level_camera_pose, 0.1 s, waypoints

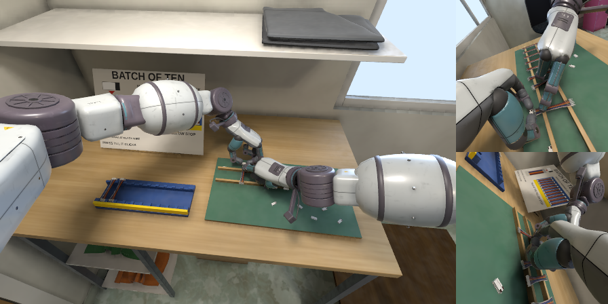R 132 612 470, 8 89 45, -75 -24 61, 0, tips 44 96 117, 40 138 149, 7 50 80. L 63 611 538, -6 98 -21, -100 -6 2, 4, tips 24 -39 134, 27 -71 136, 9 -56 79. Base. Head 0 46. Camera 631, 0 71 70, 100 0 0
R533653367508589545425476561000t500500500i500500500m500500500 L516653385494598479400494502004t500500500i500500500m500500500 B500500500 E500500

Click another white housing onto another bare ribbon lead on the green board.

R533657368512591541423483562000t501500500i505477506 L516653385495598480400495503000t501492497i501507497 E501500
